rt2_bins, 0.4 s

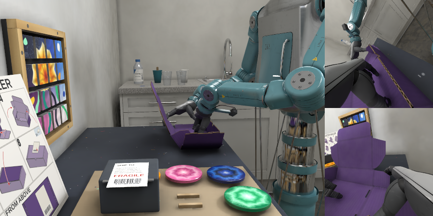R 432 -175 27, 9 74 -67, 99 -12 0, 96, tips 12 -36 107, 21 130 106, 4 130 108. L 419 -10 17, 29 -4 -96, 13 99 -1, 45, tips 12 -7 124, 14 -90 125, 7 -44 72. Base. Camera 690 958 322, -14 -97 -18, -99 15 -2

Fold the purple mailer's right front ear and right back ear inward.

0 121 128 129 128 128 128 0 130 128 128 128 118 136 128 118 136 128 128 128 128 128 128 125 128 128 128 128 128 128 128 128 128 128 128 128
